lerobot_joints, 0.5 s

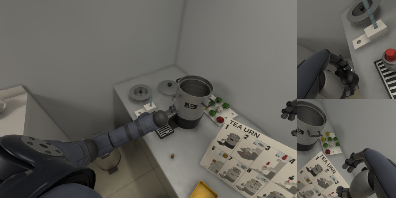R joints 111 59 -95 122 -104 73 -124, 501 -200 452, 0 0 -100, 98 18 0, 41, tips 15 19 124, 23 75 126, 6 75 126, -10 40 66, -22 39 60. L joints 19 24 -37 100 -7 -109 97, 486 259 112, 1 1 -100, -36 -93 -1, 29, tips 15 -26 124, 24 -70 125, 6 -70 125, -10 -42 57, -22 -41 52. Torso joints 800. Base. Camera 120 41 763, 61 35 -71, 50 -87 0
{"right_j1.pos": 110.8, "right_j2.pos": 59.4, "right_j3.pos": -95.3, "right_j4.pos": 122.1, "right_j5.pos": -104.3, "right_j6.pos": 73.0, "right_j7.pos": -124.3, "right_grip.pos": 42, "right_thumb_x.pos": 14.7, "right_thumb_y.pos": 19.2, "right_thumb_z.pos": 124.3, "right_index_x.pos": 23.3, "right_index_y.pos": 75.1, "right_index_z.pos": 125.5, "right_middle_x.pos": 5.9, "right_middle_y.pos": 74.5, "right_middle_z.pos": 125.7, "right_ring_x.pos": -9.8, "right_ring_y.pos": 40.0, "right_ring_z.pos": 65.9, "right_little_x.pos": -21.5, "right_little_y.pos": 39.1, "right_little_z.pos": 59.6, "left_j1.pos": 19.1, "left_j2.pos": 24.2, "left_j3.pos": -36.9, "left_j4.pos": 100.4, "left_j5.pos": -6.9, "left_j6.pos": -108.6, "left_j7.pos": 97.4, "left_grip.pos": 30, "left_thumb_x.pos": 15.4, "left_thumb_y.pos": -26.1, "left_thumb_z.pos": 124.0, "left_index_x.pos": 23.5, "left_index_y.pos": -70.1, "left_index_z.pos": 125.5, "left_middle_x.pos": 5.6, "left_middle_y.pos": -69.8, "left_middle_z.pos": 125.1, "left_ring_x.pos": -9.9, "left_ring_y.pos": -42.3, "left_ring_z.pos": 56.5, "left_little_x.pos": -21.7, "left_little_y.pos": -40.9, "left_little_z.pos": 51.5, "t1.pos": 799.6, "forward.pos": 0.0, "left.pos": 0.0, "turn_left.pos": 0.0}

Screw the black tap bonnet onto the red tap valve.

{"right_j1.pos": 110.8, "right_j2.pos": 59.2, "right_j3.pos": -95.3, "right_j4.pos": 122.0, "right_j5.pos": -104.4, "right_j6.pos": 73.0, "right_j7.pos": -124.2, "right_grip.pos": 42, "right_thumb_x.pos": 14.9, "right_thumb_y.pos": 19.2, "right_thumb_z.pos": 124.3, "right_index_x.pos": 23.3, "right_index_y.pos": 75.1, "right_index_z.pos": 125.5, "right_middle_x.pos": 5.8, "right_middle_y.pos": 74.5, "right_middle_z.pos": 125.7, "right_ring_x.pos": -9.8, "right_ring_y.pos": 40.0, "right_ring_z.pos": 66.1, "right_little_x.pos": -21.4, "right_little_y.pos": 39.0, "right_little_z.pos": 60.1, "left_j1.pos": 20.8, "left_j2.pos": -2.6, "left_j3.pos": -13.6, "left_j4.pos": 98.2, "left_j5.pos": -39.2, "left_j6.pos": -115.2, "left_j7.pos": 74.2, "left_grip.pos": 15, "left_thumb_x.pos": 16.3, "left_thumb_y.pos": -39.2, "left_thumb_z.pos": 120.6, "left_index_x.pos": 22.6, "left_index_y.pos": -62.4, "left_index_z.pos": 124.0, "left_middle_x.pos": 5.6, "left_middle_y.pos": -63.2, "left_middle_z.pos": 123.2, "left_ring_x.pos": -9.9, "left_ring_y.pos": -42.5, "left_ring_z.pos": 56.3, "left_little_x.pos": -21.3, "left_little_y.pos": -41.0, "left_little_z.pos": 51.4, "t1.pos": 799.7, "forward.pos": 0.1, "left.pos": 0.0, "turn_left.pos": 0.0}
